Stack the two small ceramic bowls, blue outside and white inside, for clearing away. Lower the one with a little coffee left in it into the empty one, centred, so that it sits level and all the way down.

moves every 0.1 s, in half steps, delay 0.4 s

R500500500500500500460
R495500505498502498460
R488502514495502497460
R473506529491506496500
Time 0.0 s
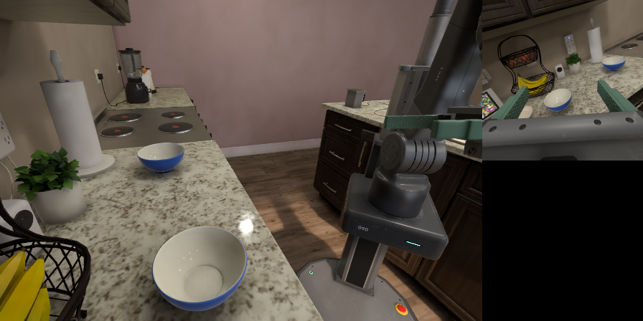C525 R558524331401507513514521597110e622458389

R457510544486510490500
R442514559481514487460
R430518572477516484466
R424520577474518482500
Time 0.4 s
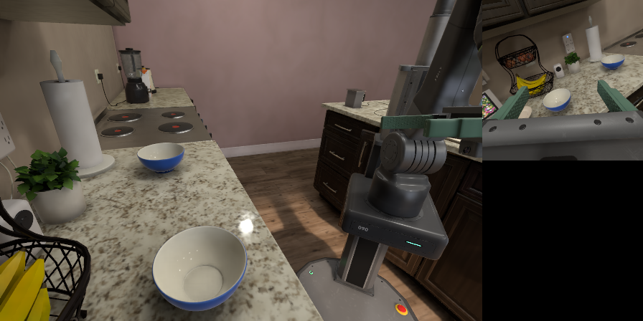C525 R556525333401509514516523596099e622458390

R425520579472518483500
R424520577473518485500
R424522577474518482500
R424522575474518482500
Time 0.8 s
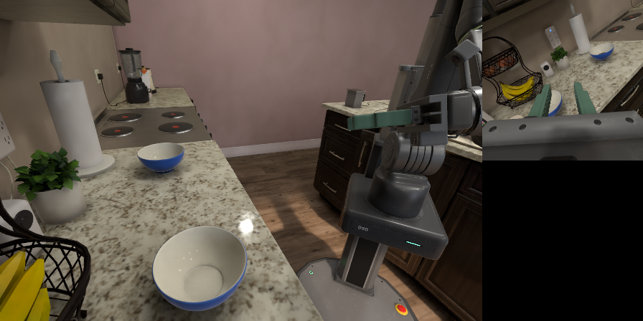C525 R542528346405522523529534589036e621458397

R426522574474518482500
R426524574474518482500
R426524574475518484500
R426524572475518484500
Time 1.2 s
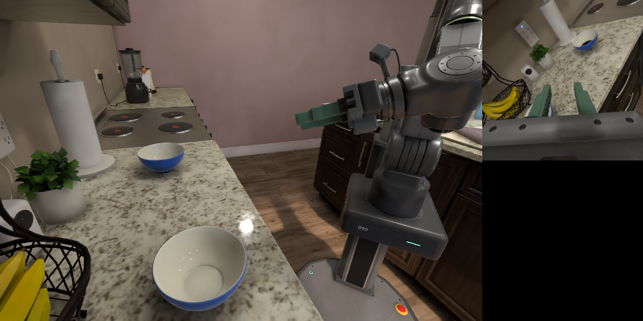C525 R526533363413539529546545577036e622457403

R425526570472518483500
R423526571472518483500
R425526570475518484500
R425528568475518484500
